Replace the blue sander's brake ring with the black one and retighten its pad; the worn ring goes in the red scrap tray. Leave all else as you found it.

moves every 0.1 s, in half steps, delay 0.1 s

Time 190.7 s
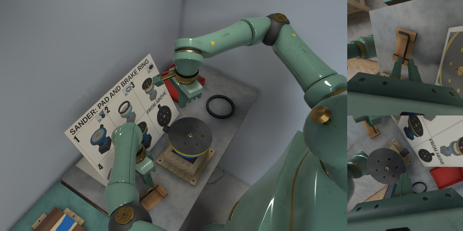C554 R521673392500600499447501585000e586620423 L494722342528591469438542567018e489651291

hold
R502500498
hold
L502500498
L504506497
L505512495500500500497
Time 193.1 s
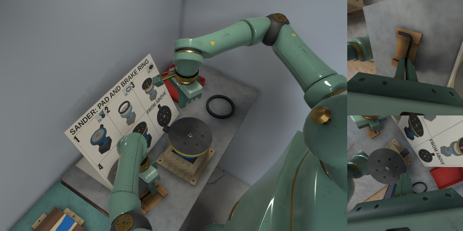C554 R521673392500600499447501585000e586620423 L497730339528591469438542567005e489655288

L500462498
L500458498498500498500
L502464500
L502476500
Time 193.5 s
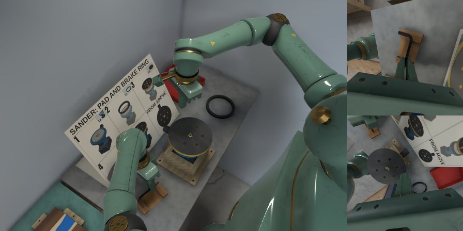C554 R521673392500600499447501585000e586620423 L497722339529591469438542567005e486651287

L500486498
hold
hold
hold
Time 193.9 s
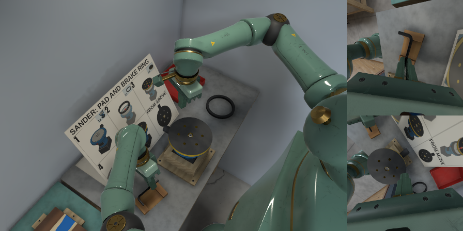C554 R521673392500600499447501585000e586620423 L497720339529591469439542567005e486650287

L502482502504502499500
L505460503510506496500
L509428505519512491500
L516404507528518485500
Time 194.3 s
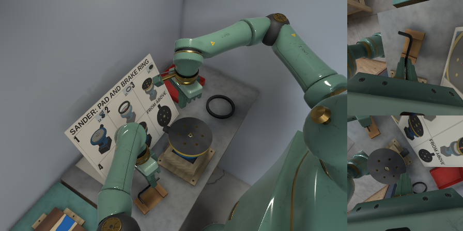C554 R521673392500600499447501585000e586620423 L498712340530592474443539572005e482646283

L525390514541526479500
L534388518549530477500
L545394523555532480500
L551406526560534483500
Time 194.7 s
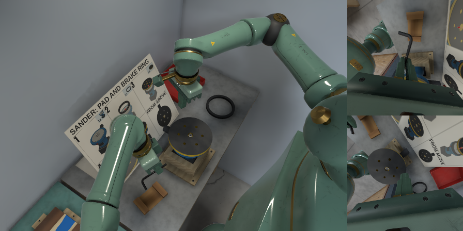C554 R521673392500600499447501585000e586620423 L505689344540592499465516592005e476642273

L558422530563534487500
L562438532563534491500
L567452533566532495500
L567466535567528498500
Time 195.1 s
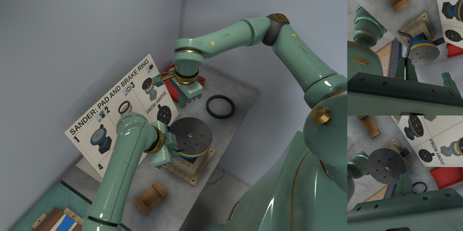C554 R521673392500600499447501585000e586620423 L518675351549582529489473596005e477651267

L565478537568526504500
L563490538568524508500
L559504536569520512500
L555514535569516514500
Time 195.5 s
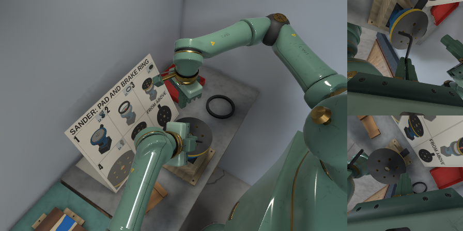C554 R521673392500600499447501585000e586620423 L531673359553564556509431572005e487670265

L546526533564512515500
L540536530554508517500
L528538523537504512500
L519530517519502507500
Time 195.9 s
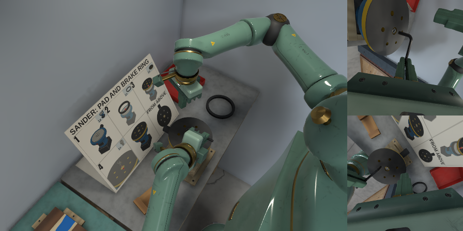C554 R521673392500600499447501585000e586620423 L540680365552545573522411540005e502686261

L510518508
hold
L502500500500500500500
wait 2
L504504501
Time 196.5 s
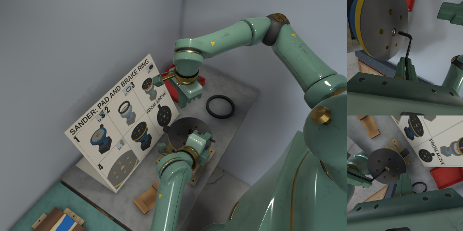C554 R521673392500600500447501585000e586620423 L541682366552544574524410537005e505688261

L507508503500498500500
L509510505500496502500
L511512504500496502500
L509510503
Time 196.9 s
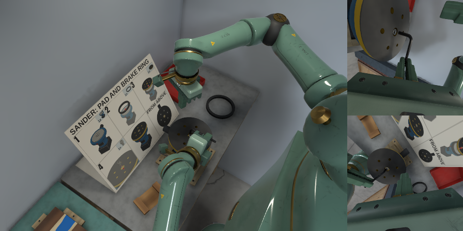C554 R521673392500600499447501585000e586620423 L542684367550544575524410537005e507689261

L502508500
hold
hold
hold
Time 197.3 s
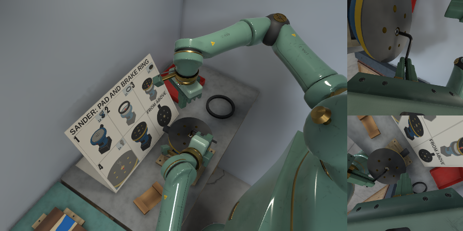C554 R521673392500600499447501585000e586620423 L543685368550544575524410537005e508690260

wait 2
L500500500
L500502500
L500506500
L500508500
L500506498
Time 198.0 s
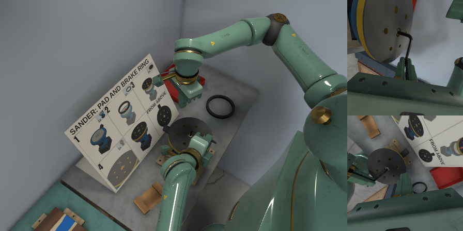C554 R521673392500600499447501585000e586620423 L543686368550544575524410537005e508690260

L502506498
hold
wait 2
L500500500
L500498500
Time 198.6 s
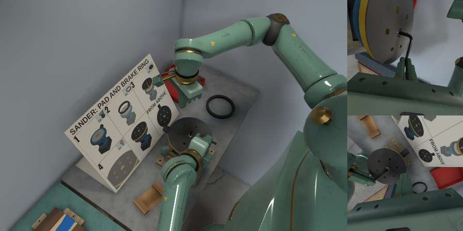C554 R521673392500600500447501585000e586620423 L543687367549544575524410536005e508690260

L502498500
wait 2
L502500502
L500500502
L500500500
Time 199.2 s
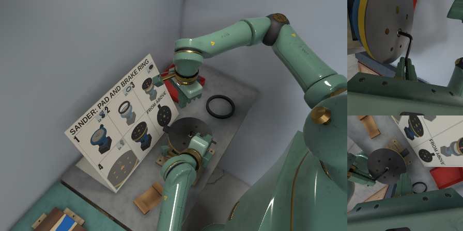C554 R521673392500600500447501585000e586620423 L543687368549544575524410537005e508690260

L500500498
hold
L502500498
hold
L502502500
L502504500
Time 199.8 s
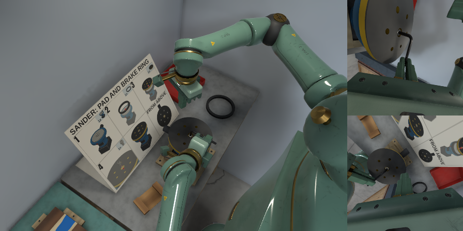C554 R521673392500600500447501585000e586620423 L543687367549544575524410537005e508690260

hold
hold
L502500502
hold
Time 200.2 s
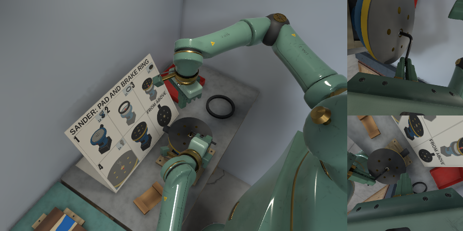C554 R521673392500600499447501585000e586620423 L543687367549544575524410537005e508690260

L502498502500498500500
L503498504500492500500
L505500507500486500500
L506500513500474500500
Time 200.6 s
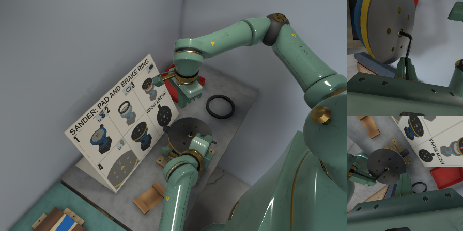C554 R521673392500600499447501585000e586620423 L543687368544545578522410539005e510692260

L509500519500464498500e570532504
L508500521502460498500e587534507
L506500521502462498500e587528511
L503500518500468498500
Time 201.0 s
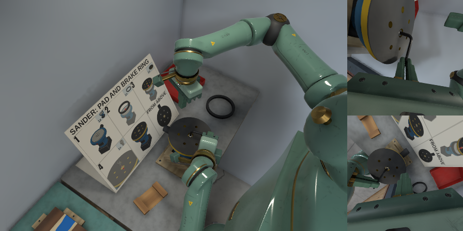C554 R521673392500600499447501585000e586620423 L544687373521544587510410543005e527698262

L502500512500476498500
L501500506
hold
hold
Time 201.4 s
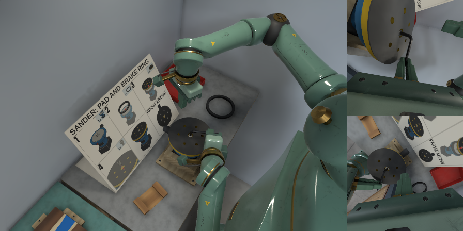C554 R521673392500600499447501585000e586620423 L545687374512544589505410544005e534699263

L500500500500500500510
hold
hold
hold
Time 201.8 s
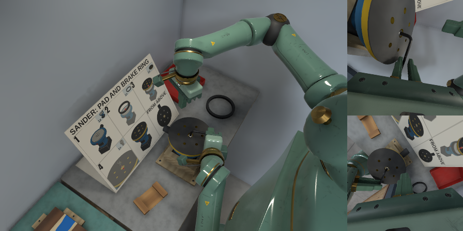C554 R521673392500600499447501585000e586620423 L544687374512544589505410544015e534699263

L502498498500500500485
L502500498
L498498490500502500510
R502502498 L494496479500504500500
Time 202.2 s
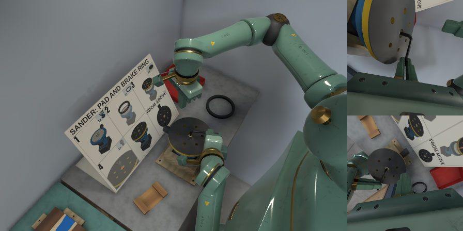C554 R521673392500600499447501585000e586620423 L544687373512544589505410544013e533699262

R505510491 L481494461498512500500
R507522483 L463494439496526503500e411482453
R510536478 L445494420494542503500e375462435
R510544476 L431494408492552503500e358438421
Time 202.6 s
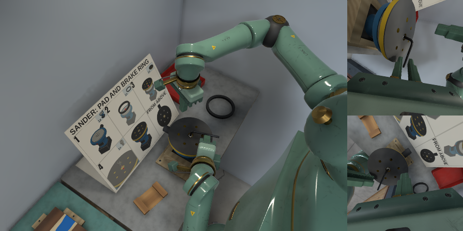C554 R522676389500600500447500585000e586621423 L539686364523546586512411544015e524698256

R509546480 L429494409494552503500e372426421
R506544489 L435494418496548503500e407430433
R505536495 L451494438498536502500e441450455
R504524499 L471494462500522500500
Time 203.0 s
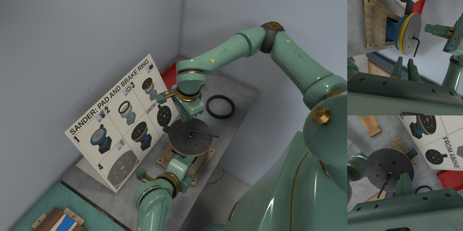C554 R523687386500600500447500585000e585628423 L524685344551550570530413540015e496682238

R502514500 L489496482
L497498494500504500500
hold
hold
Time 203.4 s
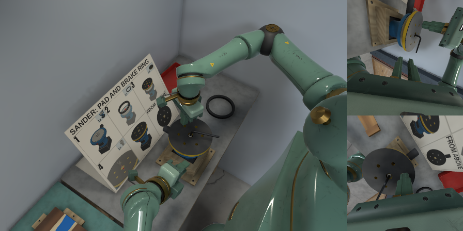C554 R524689386500600500447501585000e585629423 L522685342555550567532413538015e495681237

R500500500
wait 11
R483498483
R467498461
R470500430
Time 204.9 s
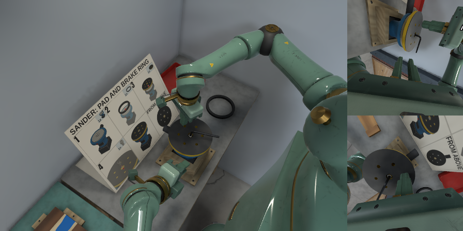C554 R522689385500600500447501585000e583629422 L523685342555550567532413538015e495681237

R490500406
R535498411
R574496434
R595498483
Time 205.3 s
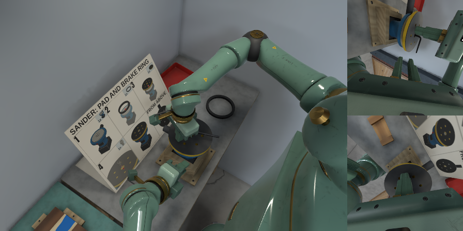C554 R523689366501600500447500585000e575631418 L522685342555550567532413538015e495681237

R595498530
R567500571
R527500595
R475500592
